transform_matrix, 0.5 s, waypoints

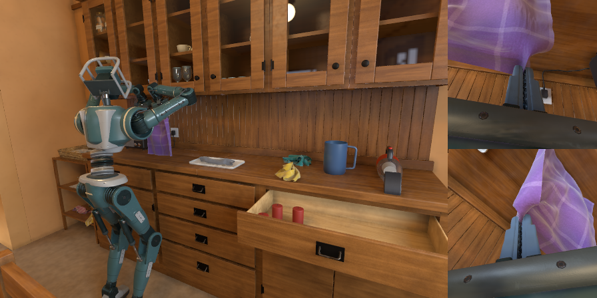R 399 -88 498, 42 -3 -91, -75 54 -37, 2. L 424 82 498, 43 -4 -90, 8 100 0, 2. Base. Camera -851 -1266 599, 85 50 -20, 50 -87 -3
right matrix: -0.504 -0.753 0.424 0.399 -0.839 0.544 -0.030 -0.088 -0.208 -0.371 -0.905 0.498; gripper: 0.002
left matrix: -0.900 0.084 0.427 0.424 0.076 0.996 -0.036 0.082 -0.428 0.001 -0.904 0.498; gripper: 0.002
base: 0.000 0.000 0.000

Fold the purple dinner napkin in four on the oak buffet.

right matrix: -0.424 -0.594 0.684 0.457 -0.842 0.536 -0.056 -0.093 -0.334 -0.600 -0.727 0.494; gripper: 0.003
left matrix: -0.724 0.080 0.685 0.482 0.060 0.997 -0.054 0.078 -0.687 0.002 -0.727 0.494; gripper: 0.003
